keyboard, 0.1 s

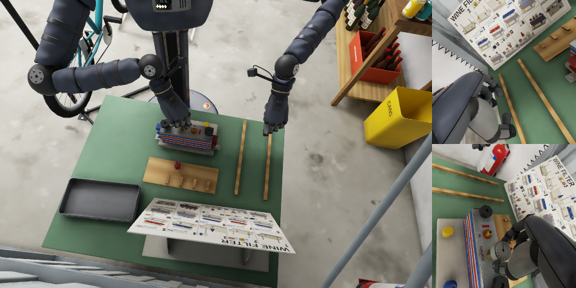R -63 797 466, -1 100 0, 68 0 -73, 22, tips 14 21 125, 15 71 125, 6 45 63, -10 43 56, -22 42 51. L 235 799 462, 0 100 0, 14 0 99, 18, tips 17 -24 106, 17 -70 108, 7 -44 74, -10 -40 66, -21 -39 60. Camera 1751, 7 90 44, 100 -8 0

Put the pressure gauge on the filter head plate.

R> a1 r1 w1 z4 thumb 0 -2 0 index 0 2 0
